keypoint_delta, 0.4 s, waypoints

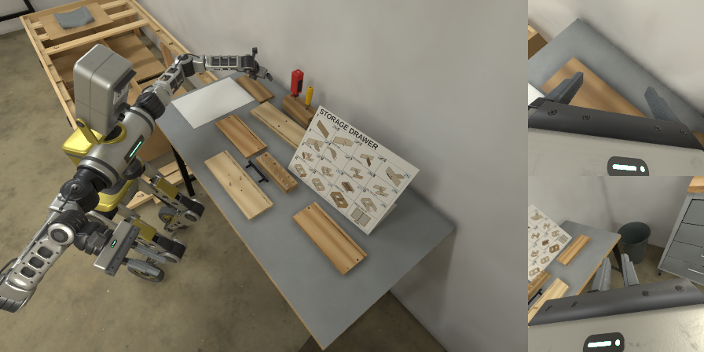R -251 678 245, 86 46 -24, -27 0 -96, 20. L -19 935 1359, 27 75 61, 90 2 -43, 110. Base. Camera 1001, 0 80 60, 100 0 0

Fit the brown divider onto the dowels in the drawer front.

R500500500 L525494480428497585404501446 B500500500
